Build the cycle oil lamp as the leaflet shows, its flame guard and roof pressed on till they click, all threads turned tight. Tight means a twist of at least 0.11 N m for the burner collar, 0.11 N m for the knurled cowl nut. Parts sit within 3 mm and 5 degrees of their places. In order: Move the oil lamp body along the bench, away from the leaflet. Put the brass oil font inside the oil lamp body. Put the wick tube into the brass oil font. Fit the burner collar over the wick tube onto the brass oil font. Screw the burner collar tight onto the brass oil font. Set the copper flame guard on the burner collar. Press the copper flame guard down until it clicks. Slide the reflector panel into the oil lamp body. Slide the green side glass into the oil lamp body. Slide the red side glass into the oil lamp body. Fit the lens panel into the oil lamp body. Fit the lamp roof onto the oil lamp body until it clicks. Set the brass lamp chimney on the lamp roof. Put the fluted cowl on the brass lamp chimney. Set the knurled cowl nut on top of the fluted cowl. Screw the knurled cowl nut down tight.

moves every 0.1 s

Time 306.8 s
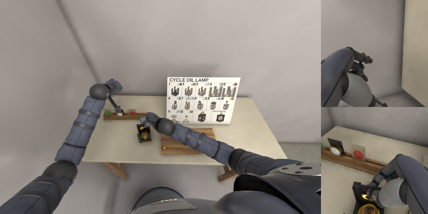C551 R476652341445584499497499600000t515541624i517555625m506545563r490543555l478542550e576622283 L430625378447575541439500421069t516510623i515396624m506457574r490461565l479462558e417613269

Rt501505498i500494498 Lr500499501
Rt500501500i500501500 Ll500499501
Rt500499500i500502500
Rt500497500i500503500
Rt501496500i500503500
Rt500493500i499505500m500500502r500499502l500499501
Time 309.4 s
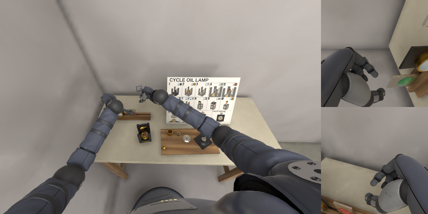C551 R469637378443582508501491600006t515531624i516562625m507543574r490540566l479539560e562612303 L415647371431572508500511401012t515472624i516435625m506456574r490460566l478461559e423617267

R500500500 Lt500498500i500502500m499500500r500500501l501500500
Lt501487496i502513496m500500499r500500499l501500499
Lt499507503i498492503m500500501r500500501l500500501
Lm500500501
L499500500
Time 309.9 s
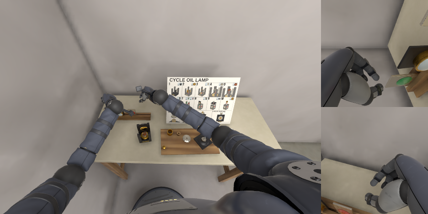C551 R469637378443582509502490599006t515531624i516562625m507543574r490540566l479539560e562612303 L415647371431572508500510401003t515466624i516440625m506456574r490460566l479461559e423617267

L497505500
L496510500t500501500
L496514500
L497515500
L499513500
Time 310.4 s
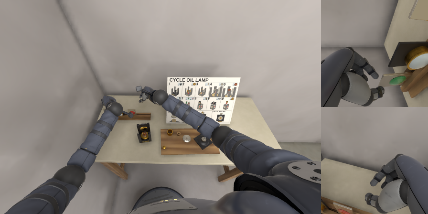C551 R469637378443582509502490599006t515531624i516562625m507543574r490540566l479539560e562612303 L414652371431572507500510401007t515469625i515437625m506456574r490460566l479461559e424617267

L500510500t500495500i501504500
L500506500t500494500i501505500
L500502500t500494500i501505500
Lt500495500i500505500
Lt500495500i500505500
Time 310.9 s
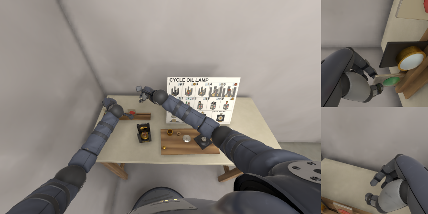C551 R469637378443582509502490599006t515531624i516562625m507543574r490540566l479539560e562612303 L414655371431572508500510401000t515463625i516443626m506456574r490460566l479461559e424617266

Lt500495500i500505500
Lt500498499i500503499
Lt500494497i501507497m500500498r500500499l500500499
Lt501489495i502511495m500500497r500500497l501500497
Lt501488496m500500497
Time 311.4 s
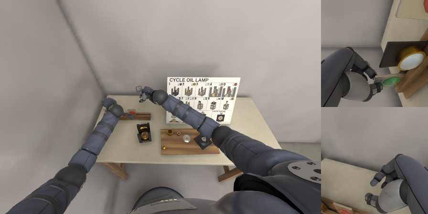C551 R469637378443582509502490599006t515531624i516562625m507543574r490540566l479539560e562612303 L413655371431572508500510401000t515461624i516446625m506456573r490460565l479461558e424617266

L500498500m500500497r500500497l501499497
L500493500m500500497r500500497
L500486500m500500497r500500497l500500498
L500477500m500500497r500500497l500500498
L501472498499500501500
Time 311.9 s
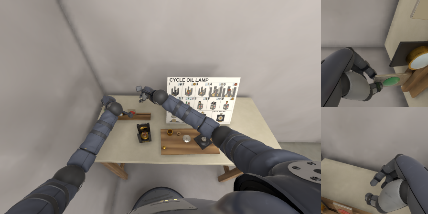C551 R469637378443582509502490599006t515531624i516562625m507543574r490540566l479539560e562612302 L413650371431572508500511401000t515460624i516446625m506456568r490460560l479460554e423617267

L507474489495500503500m500500497r500499497l500499498
L513480478490500504500
L519484467485500506500m500500497l500499498
L523485460482501508500r499499499l500499499e503503497
L526483460482506505500e501502497
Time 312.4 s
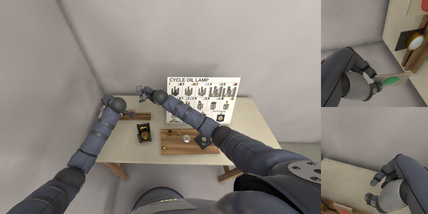C551 R469637378443582509502490599006t515531624i516562625m507543574r490540566l479539560e562612303 L421638357424565494499490401000t515460624i516446625m506456564r490459557l478459551e423618265

L527482464483510500500m500499499r500499499e500502497
L525482474486515495500
L522482485489518490500
L518484494493519486500e487494503
L516485499495518484500e482492503
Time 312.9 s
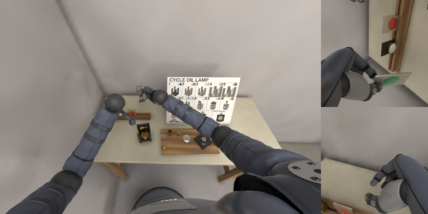C551 R469637378443582509502490599006t515531624i516562625m507543574r490540566l479539560e562612303 L434628346431573501467471410000t515460624i516446625m506455563r490458556l478459551e420618264

L514486501496518484500
L513487503497519483500
L513488504498519483500
L513489503500519485500
L515491500501519486500
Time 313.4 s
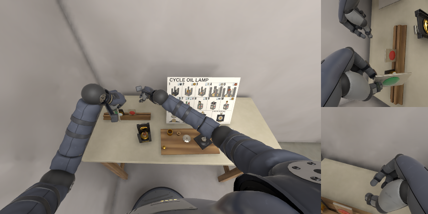C551 R469637378443582509502490599006t515531624i516562625m507543574r490540566l479539560e562612303 L443622348460590518430482430000t515460624i516446625m506455563r490458556l478459551e416616264

L517493496503520487500
L519495492507520489500
L521498487511520492500
L523503482516517496500
L524507477519514499500
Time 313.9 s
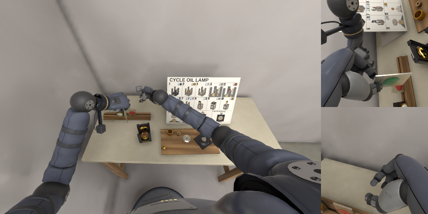C551 R469637378443582509502490599006t515531624i516562625m507543574r490540566l479539560e562612302 L455621343486589543408505460000t515460624i516446625m506455563r490458556l478459551e413620254

L524510474521512502500e501517453
L523511474522510504500e502515450
L521512475521509504500e500510451
L519513478518508503500
L512514486512505502500
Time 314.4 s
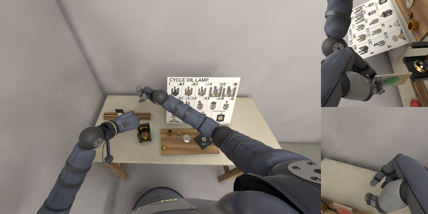C551 R469637378443582509502490599006t515531624i516562625m507543574r490540566l479539560e562612303 L467626331493565576402510482000t515460624i516446625m506455563r490458556l478459551e413627229

L505514494506502501500
L501509499
hold
hold
hold
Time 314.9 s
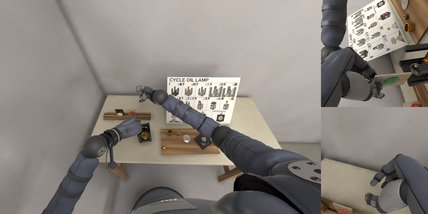C551 R469637378443582509502490599006t515531624i516562625m507543574r490540566l479539560e562612302 L469629329494561579402510484000t515460624i516446625m506455563r490458556l478459551e413627224

L500503499
L499507499499500500500
L499508498
L500507498
L501506499498500500500
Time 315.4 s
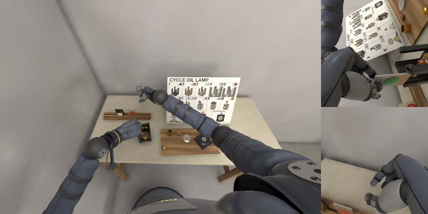C551 R469637378443582509502490599006t515531624i516562625m507543574r490540566l479539560e562612303 L469633329494562578402510484000t515460624i516446625m506455563r490458556l478459551e412626223

L500505501496500500500
L500504503495500499500
L499503504494500499500
L499501503496500499500
hold
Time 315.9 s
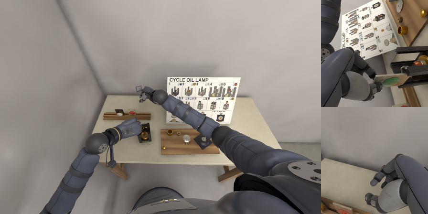C551 R469637378443582509502490599006t515531624i516562625m507543574r490540566l479539560e562612302 L468635330494568573402510483000t515460624i516446625m506455563r490458556l478459551e412626226

hold
hold
L500503502496500500500
L500508504493500499500
L499516503494500499500
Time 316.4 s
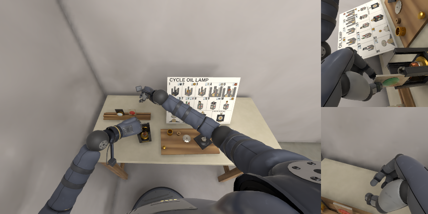C551 R469637378443582509502490599006t515531624i516562625m507543574r490540566l479539560e562612303 L468638331495572569402510482000t515460624i516446625m506455563r490458556l478459551e412626229

L499524502496500500500e503501498
L500527500e504502494
L500527499e502501493
L500522499e501501494
L500514500e501501497
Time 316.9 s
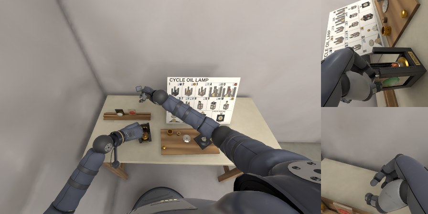C551 R469637378443582509502490599006t515531624i516562625m507543574r490540566l479539560e562612303 L468651331495574567402509482000t515460624i516446625m506455563r490458556l478459551e414627226

L500506500e500500498
Le500500499
L500500499t503489496r499499499
hold
Lt501492497i501508497
Lt500497499i500503499r501500500
Lt500501500i500499500r501501500
Lt500502500i500498500
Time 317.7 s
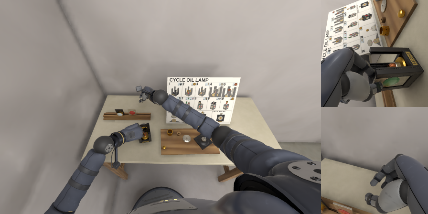C551 R469637378443582509502490599006t515531624i516562625m507543574r490540566l479539560e562612303 L468652331495574567402509482000t515461624i516445625m506455563r490458556l478459551e414627226

Lt500503500i500497500
Lt500504500i499496500
Lt500506500i499495500m500502503r500502503l500501501
Li499496500m500501503r500501506l501502505
Lm500501507l500501504
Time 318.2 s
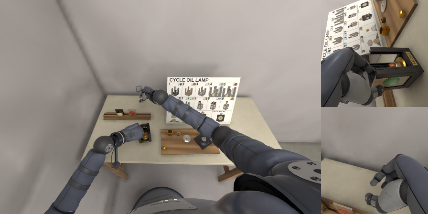C551 R469637378443582509502490599006t515531624i516562625m507543574r490540566l479539560e562612303 L468652331495574567402509482004t515467624i515439625m506456566r491460559l478460553e414627226

Lm500500505r499500503l500501503
Rt500499500i500501500 Li500499500r499500502l500500502
R496501498 Lm500500502r500500502
R491503495 L500499500m500500502r500500502l501500502
R483507491 L500494500m500500502r500500502
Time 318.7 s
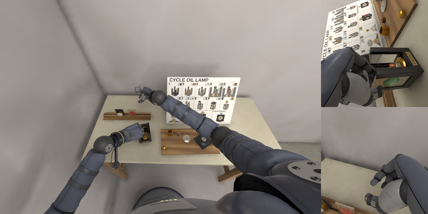C551 R467637377443582509502490599008t515531624i516563625m507543574r490540566l479539560e561612302 L468652331495574567402509482006t515468624i515437625m506457571r490459564l478461557e414627226

R476511488500499500500e483505496 L499488500m500500502r500500502l500500502
R474515487e482505495 L494481500500495500500m500500502
R476516488e482506493 L489477500500488500500
R484514492e487505494 L484481499501481500500
R493510497e493503496 L479488498501475500500
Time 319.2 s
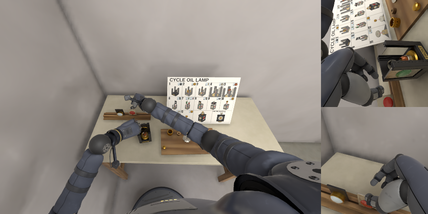C551 R456645371443582509501490599008t515530624i516563625m507543574r490540566l479539560e552615299 L463642331484574566406510466006t515468624i515437625m506457574r490459566l478461559e419629223

R499505499e498501498 L477492499500472501500e536508483
L476493500500472501500e525504490
L475493500501472501500e514502497
L475494500501472501500e508502502
L475495500501473501500e505502508
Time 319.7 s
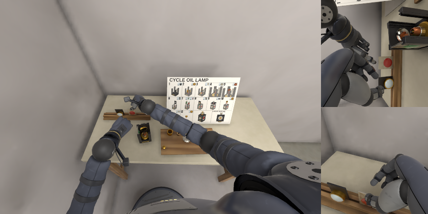C551 R455646371443582509501490599008t515530624i516563625m507543574r490540566l479539560e551615299 L448639330453573549436510424006t515468624i515437625m506457574r490459566l478461559e430632219

R500500500 L475496501501473501500e502501513
L476497501500473501500e498499519
L476497502500473501500e494498523
L476498502500474501500e492497525
L479498501501477501500e492497524
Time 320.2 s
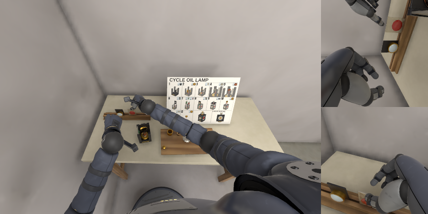C551 R455647371443582509501490599008t515530624i516563625m507543574r490540566l479539560e551615299 L434637329434572520482510402006t515468624i515437625m506457574r490459566l478461559e428631229

L485499500500484501500e494497518
L491499500500490501500e497498511
L496499500e499499506
L499500500500499500500e500500502
hold
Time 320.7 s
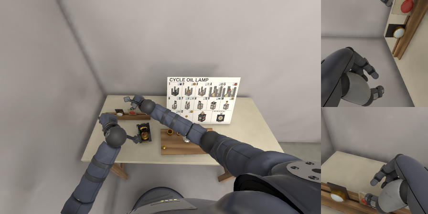C551 R455646371443582509501490599008t515530624i516563625m507543574r490540566l479539560e551615299 L429636329430571508499510401006t515468624i515437625m506457574r490459566l478461559e427630235

hold
R498505501
R496511501501501501500
R496515501
R497516501500501500500
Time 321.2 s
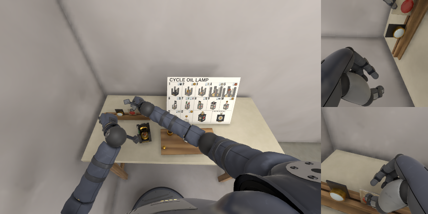C551 R454651372442581510502489599008t515530624i516563625m507543574r490540566l479539560e549616298 L429636329430571508499510401006t515468624i515437625m506457574r490459566l478461559e427630235

R498513500
R500511499t500504500i500496500
R501506500t500505500i500495500
Ri500495500
Rt500504500i501495500
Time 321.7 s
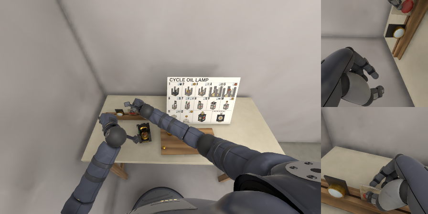C551 R453655371442581510502489599001t515535624i516558626m507543574r490540566l479539560e547617296 L429636329430571508499510401006t515468624i515437625m506457574r490459566l478461559e427630235

R500500500t500504500i501495500
Rt500504500i501495500
Rt500504500i500495500
Rt500502499i500497499
Rt500506498i501493497m500500499r500500498l500500498
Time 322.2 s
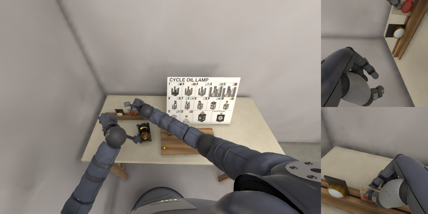C551 R453655372442581510502489599000t515537625i516552626m507543574r490540566l479539560e547617296 L429636329430571508499510401006t515468624i515437625m506457574r490459566l478461559e427630235

Rt501511496i502490496m500500497r500500497l501500497
R500499500t501514495i501492496r500500497
R500494500t501513495i501493496m500500497r500500497l501501497
R500486500t501512496i501494497m500500497r500500497
R500477500t501512496i501492496m500500497r500500497l500500498
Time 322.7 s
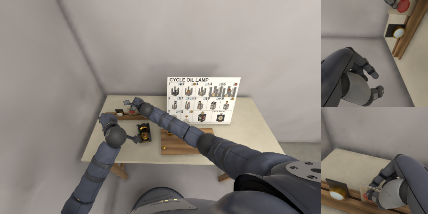C551 R453651371443581510502489599000t515539624i516553625m507544569r490540561l479540555e548617297 L429636329430571508499510401006t515468624i515437625m506457574r490459566l478461559e427630235

R501472498500499500500i502490496m500500497r500500497l500500498e507493509
R503476490500492498500
R505483481500485496500t502510497m500500497r500501497l500501498
R508488475500480496500
R509491473500477496500m500500497l500501498
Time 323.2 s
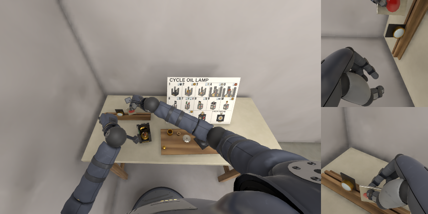C551 R456641362446584497478489597000t515539624i517553625m507544565r490541557l479541552e558613302 L429637329430571508499510401006t515468624i515437625m506457574r490459566l478461559e427630234

R509491477499476496500m500501498r499501499
R510490482497475497500
R511490488496475499500
R512489493495476500500m500501499r500502499l500501499
R512488498494476501500
